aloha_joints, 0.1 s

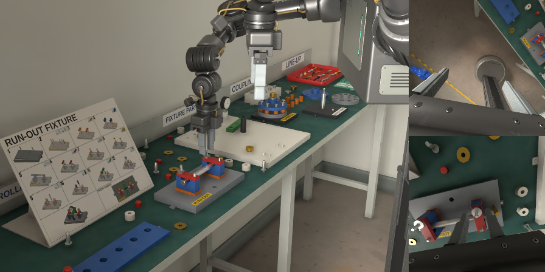R joints 80 22 -107 89 -69 -9 11, 515 -173 87, 0 0 -100, -55 -84 0, 34. L joints 145 47 -124 128 -76 33 164, 400 330 442, 0 0 -100, 0 -100 0, 110. Torso joints 886. Base. Camera 486 1482 781, 2 -93 -37, -100 -2 0
[2.526, 0.821, -2.164, 2.239, -1.320, 0.575, 2.870, 1.00, 1.396, 0.377, -1.869, 1.560, -1.205, -0.162, 0.187, 0.30, 0.886, 0.000, 0.000, 0.000]

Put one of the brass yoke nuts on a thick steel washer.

[2.529, 0.821, -2.163, 2.240, -1.320, 0.577, 2.871, 1.00, 1.475, 0.426, -1.859, 1.688, -1.253, -0.128, 0.207, 0.40, 0.885, 0.000, 0.000, 0.000]
